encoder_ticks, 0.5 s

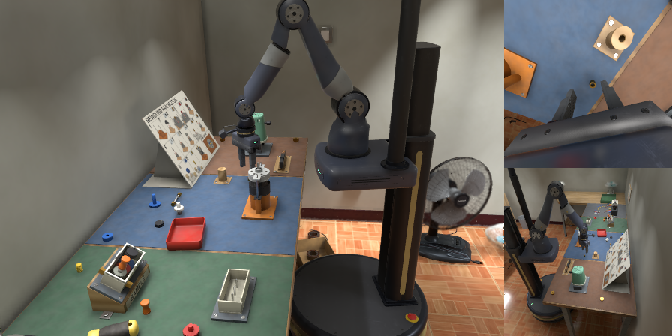R joints -1 37 108 0 34 -34, 426 9 66, 0 -1 -100, 59 -81 1, 50. Torso joints 523. Base. Camera 409 1403 668, 0 -92 -40, -100 2 -5
2031,2474,3275,2042,2440,1660,50,523,0,0,2048

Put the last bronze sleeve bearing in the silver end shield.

2027,2512,3272,2041,2405,1677,50,523,0,0,2048
